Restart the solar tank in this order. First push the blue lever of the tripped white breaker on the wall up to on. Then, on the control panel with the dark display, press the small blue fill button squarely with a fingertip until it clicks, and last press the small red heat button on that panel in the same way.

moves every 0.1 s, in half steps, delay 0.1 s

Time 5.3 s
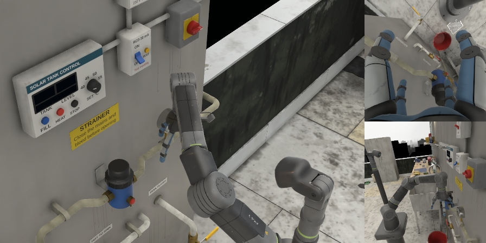C540 R510801575500600500434500425150t500414647i586500647m500586647r414500647e529766490

hold
Rt500508503i496500502m500496502r504500502
Rt500537510i481501507m500481507r519501507
Rt500569507i458503510m500458510r542502510
Rt500591489i447504507m499447508r553503507
Rt500579476i451503502m499451502r549502502
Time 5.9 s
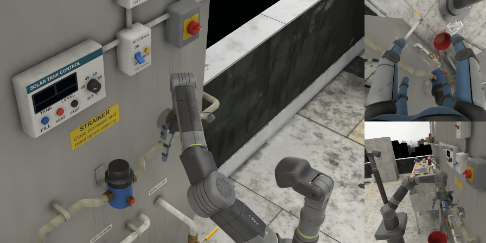C540 R510801575500600500434500425105t500448656i570501653m500570653r430501653e529766490

Rt500546478i469502499m499469499r531501499
Rt500518488i493501500m500490499r507500500
Ri497500499r503500499
Rt500499501i493498492m500489491r506499492
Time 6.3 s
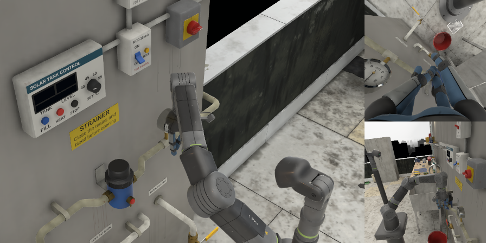C540 R510801575500600500434500425000t500521637i525504656m499528657r475503656e529766490

Rt500488507i492497473m501489473r508498473
Rt500481510i497496459m501491457r503498459
Rt500481509i506497462m501498458r495498464
Rt500480509i509499477m501495470r491499478
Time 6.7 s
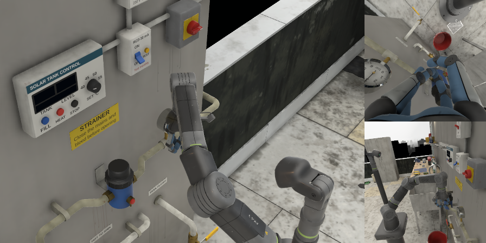C540 R510801575500600500434500425000t500520637i513501632m499528642r486501632e529766490

Ri504500490m500503487
Rt500496501i504500497m500503497r496500496
Ri502500499m500502497
R501492496506498503500t500500501m500500499
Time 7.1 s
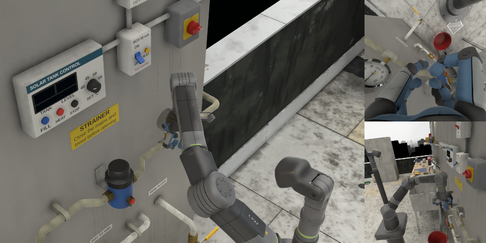C540 R510801575500600500434500425007t500500646i521500608m500523610r478500610e529766490

R501478492513498506500m500500499
R500460486524496512500
R499446482536494517500
R498436479541492520500
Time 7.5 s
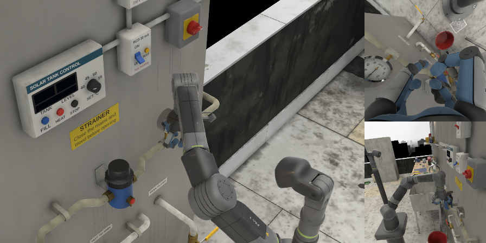C540 R510798574497600506434503425008t500500647i523500608m500523608r477500608e530764485

R496432479545490520500
R491430480545490520500
R489430482547490523500
R488432486545492522500
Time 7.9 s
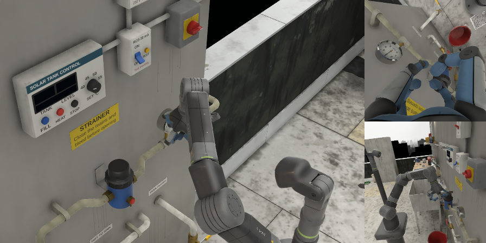C540 R509787571485594529437514423008t500500647i523500608m500523608r477500608e533759468

R486432487545492522500
R485434491545492520500
R483434491547490521500
R483434493547490523500
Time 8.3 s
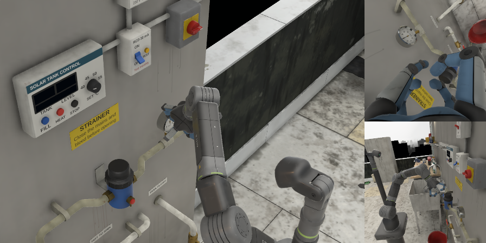C540 R506775570472581551439526425008t500500647i523500608m500523608r477500608e536760454

R481434495547490523500
R478436496545492522500
R478436498545492522500
R476438498545492522500
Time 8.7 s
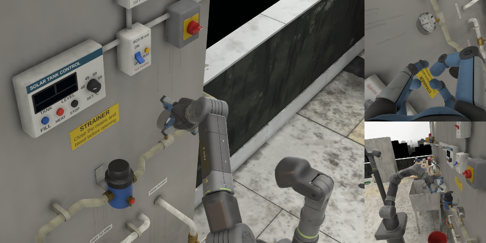C540 R502764570460561568439537430008t500500647i523500608m500523608r477500608e539762443

R476438500547490523500
R473440501547490523500e523506463
R473440503547490523500e525498472
R473440505545492520500e530492479
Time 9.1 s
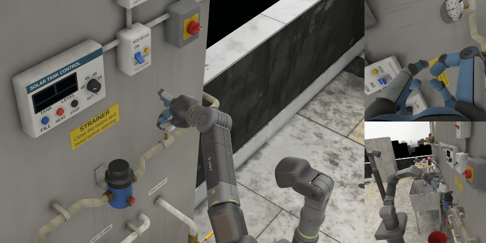C540 R498753570449536578437547438008t500500647i523500608m500523608r477500608e542763436

R472440507545492522500e535484488
R470444509545492522500e535478496
R472448509543492522500e508492503
R474450512541494520500e458524509
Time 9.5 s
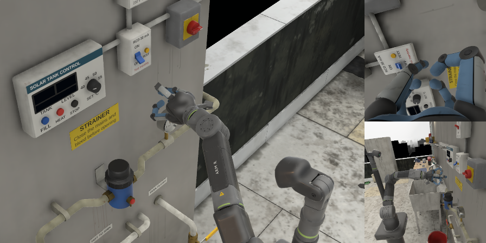C540 R493742571442508581434554447008t500500647i523500608m500523608r477500608e547761434

R471448513543494520500e413554519
R469448513543492520500e393570530
R469452513539492519500
R474462512532494516500
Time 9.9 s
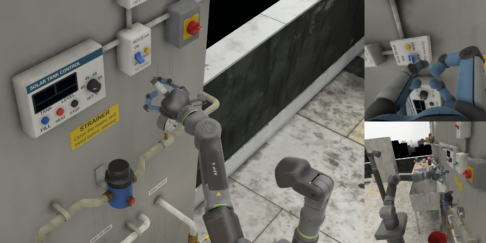C540 R488733573440483578430557458008t500500647i523500608m500523608r477500608e538767436

R482474507523496510500
hold
R498494502506498503500
hold
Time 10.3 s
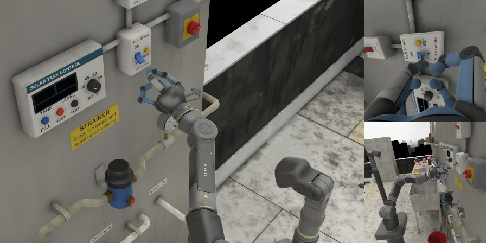C540 R485728574439468573427558465008t500500647i523500608m500523608r477500608e528774441

hold
hold
R494504509
R486506520
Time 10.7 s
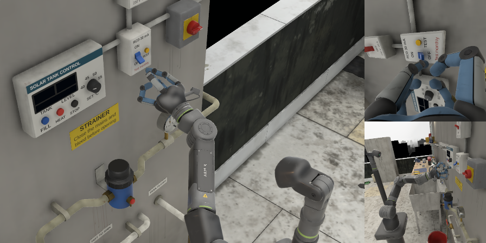C540 R484727574439467572427558465008t500500647i523500608m500523608r477500608e528774442

R477506526
R473500528
R476494522
R483488517
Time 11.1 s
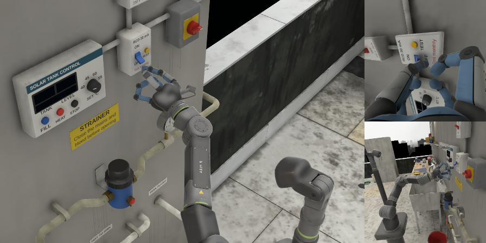C540 R481728578439467572427558464008t500500647i523500608m500523608r477500608e526774445

R490482508
R495476503
R500472500
R501468496
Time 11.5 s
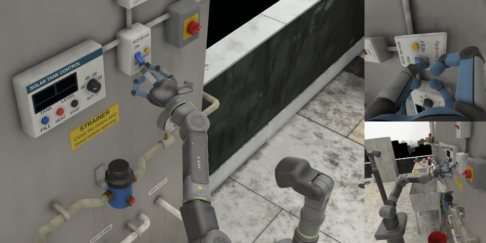C540 R480726580439467572427558464005t500503645i523500608m500523608r477500608e526773448

R499464494t500495502
R497462491t500494503
Rt500492505
Rt500492505
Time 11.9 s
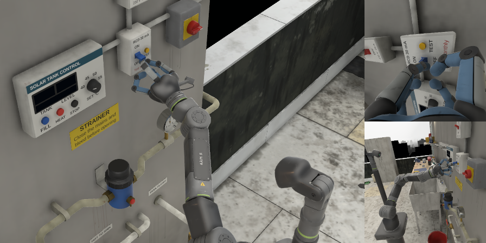C540 R480721579439467572427558464005t500503645i523500608m500523608r477500608e528770448

Rt500498502
Rt500500499
R500500500t500502499
Rt500501499
R503500492
R508500479502502498500
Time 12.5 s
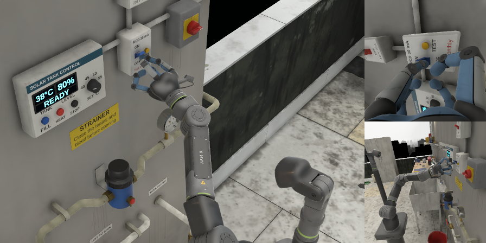C540 R480720579439467572427558464008t500500647i523500608m500523608r477500608e529769448

R506502454507504495500e499524461
R497506426512506490500e497542438
R481510401515506486500e498558422
R464512386517508485500e501568415
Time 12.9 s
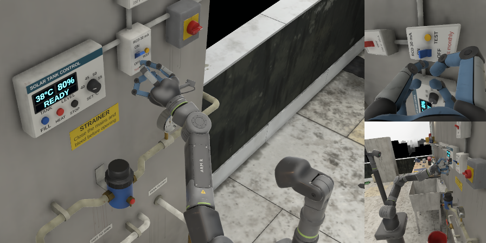C540 R480720571439466572428562469008t500500646i523500608m500523608r477500608e529772443

R448514381519508483500
R436516381521510483500
R427518383521510483500
R421518386521510483500
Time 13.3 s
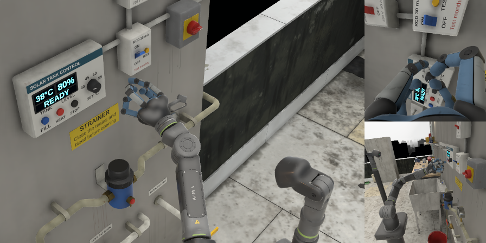C540 R472723552440464571433571479008t500500646i523500608m500523608r477500608e529784429

R414518389519510483500
R409518394520510481500
R405518398520510481500
R401518403522510482500
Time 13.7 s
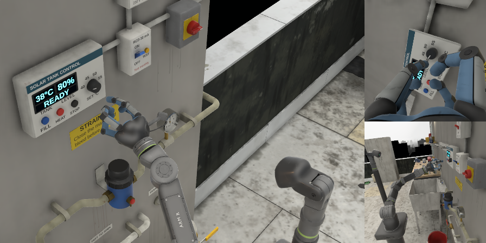C540 R457726534440462571440579491008t500500646i523500608m500523608r477500608e532793420

R396518408521510483500
R391518416521508483500
R389516429519508485500
R395512449515506486500
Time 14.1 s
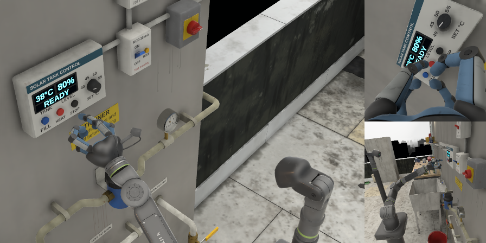C540 R440728519440460569448585504008t500500646i523500608m500523608r477500608e534796417

R412510470510504492500
R435506488
R458502499
R477500504
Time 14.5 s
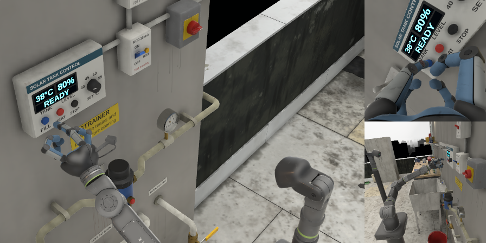C540 R426730514440459569452587511008t500500646i523500608m500523608r477500608e532792420

R487500504
R495500503
hold
hold
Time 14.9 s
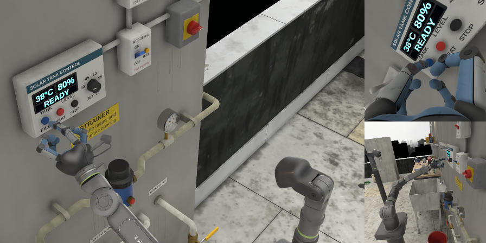C540 R424730515440459568452587511008t500500646i523500608m500523608r477500608e530791423

R493504507
R484506511500500498500
R479506515
R481502515
R485502514
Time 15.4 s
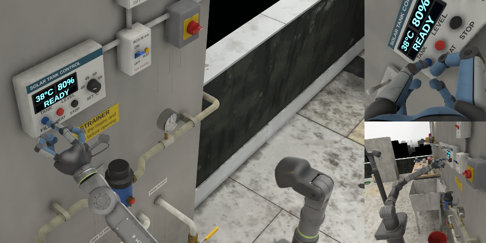C540 R422731516439459568453588511008t500500646i523500608m500523608r477500608e529791424

R488500510
hold
hold
hold
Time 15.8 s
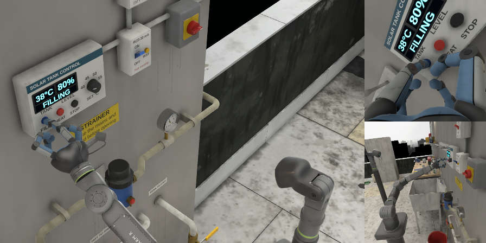C540 R420731518439459568453588511007t500500646i523500608m500523608r477500608e527791426

hold
R505502495
R516502489
R530500489t500500501
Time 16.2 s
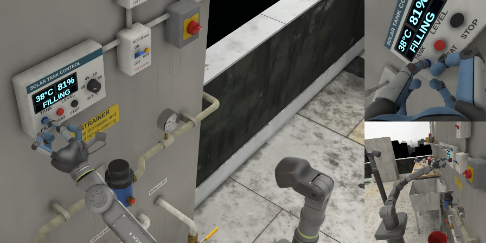C540 R420731518439459568453588511008t500500646i523500608m500523608r477500608e527791426

R541500497
R550500515
R551500533t500500499
R541500542
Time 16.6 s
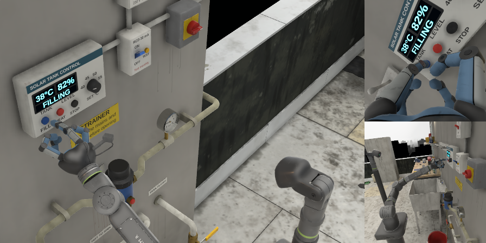C540 R426731517439459568453588511008t500500647i523500608m500523608r477500608e530793422

R527500543
R508500534
R493500527
R484500520
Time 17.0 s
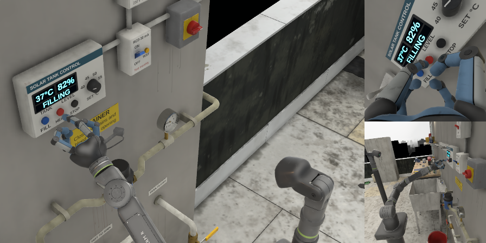C540 R431731524439459568453588511008t500500646i523500608m500523608r477500608e527798423

R483500517
R485500514
R488500510
hold
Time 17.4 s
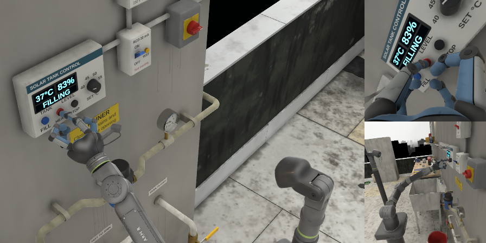C540 R429731527439459568453588511008t500500646i523500608m500523608r477500608e524798426

Rt500500501
hold
hold
hold
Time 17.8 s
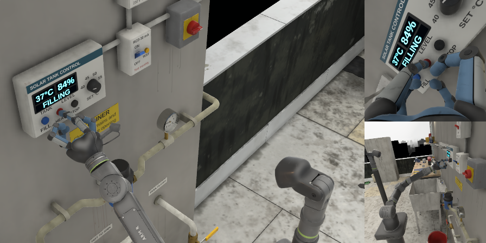C540 R428731527439459568453588511007t500501646i523500608m500523608r477500608e524798427

hold
hold
Rt500499501
hold
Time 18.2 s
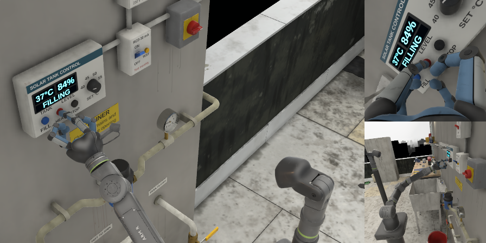C540 R428731527439459568453588511007t500501647i523500608m500523608r477500608e524798427

Rt500498501e495506505
Re493510507
Re491514506
Re491516506
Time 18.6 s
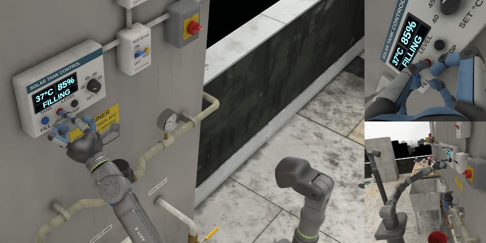C540 R428731527439459568453588511007t500501647i523500608m500523608r477500608e523799427

R507500495e496518499
R519500485e505518485
R539500466t500498500e520518465
R555500453e535518449
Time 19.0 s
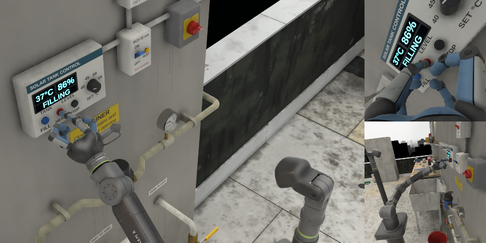C540 R429731526439459568453588511008t500500647i523500608m500523608r477500608e523802426

R565500441t500501500e547516439
R568500439t500501500e552518438
R553500453e543514453
R534498471e525508472
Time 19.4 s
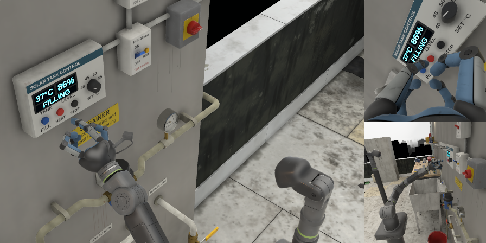C540 R439731518439459568453588511008t500499647i523500608m500523608r477500608e529805418

R514500490e512502488
Re505498497
Re502498498
Re500498500
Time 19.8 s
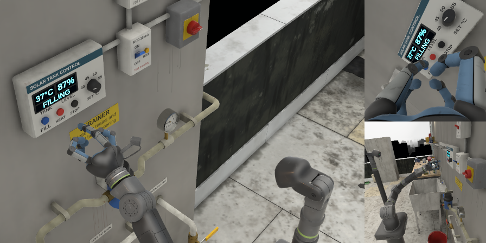C540 R443731514439459568453588511008t500500647i523500608m500523608r477500608e532806414

Re500500500
R500500500e500500500
Re500500500
Re500500500
